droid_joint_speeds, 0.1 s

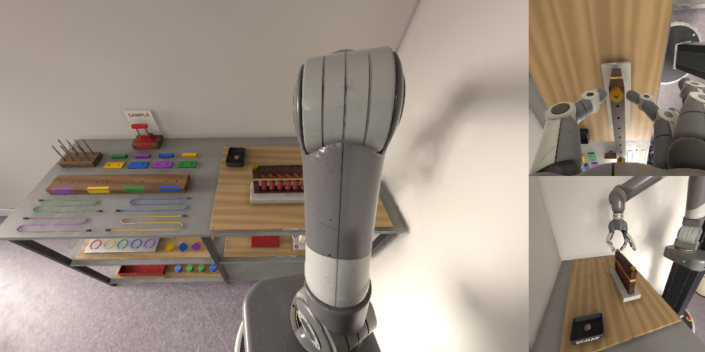R joints -20 18 -44 107 -5 71 145, 529 -143 215, 0 0 -100, -97 24 0, 33, tips 0 -30 176, 30 107 170, 0 27 178, -30 105 171. Torso joints 758. Base. Camera 17 145 774, 65 -10 -76, -15 -99 0

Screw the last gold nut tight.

[0.31, -0.07, 0.39, -0.01, -0.15, -0.04, -1.82, 0.77, 0.000, 0.000, 0.000, 0.000, 0.042, -0.033, 0.000, 0.000, 0.000, 0.000, 0.022, -0.023, 0.000, 0.000, 0.000, 0.00]
